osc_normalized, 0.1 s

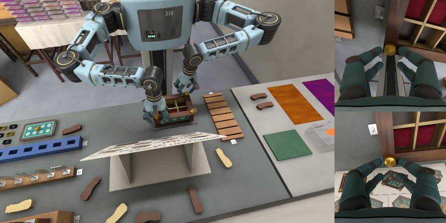R 462 -93 94, 10 -1 -99, 12 99 0, 31, tips 18 -24 131, 19 24 131, -19 24 131, -19 -23 131. L 321 78 93, -10 -2 -100, 18 -98 0, 31, tips 19 24 131, 19 -23 131, -19 -23 131, -19 23 131. Base. Camera 840 -119 691, -56 11 -82, 20 98 -1

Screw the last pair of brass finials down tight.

[-0.009, 0.018, -0.005, 0.002, 0.011, 0.336, 0.45, 0.000, 0.000, 0.000, 0.000, 0.000, 0.000, 0.000, 0.000, 0.000, 0.000, 0.000, 0.000, 0.016, -0.023, 0.002, 0.002, 0.000, 0.328, 0.45, 0.000, 0.000, 0.000, 0.000, 0.000, 0.000, 0.000, 0.000, 0.000, 0.000, 0.000, 0.000, 0.000, 0.000, 0.000]
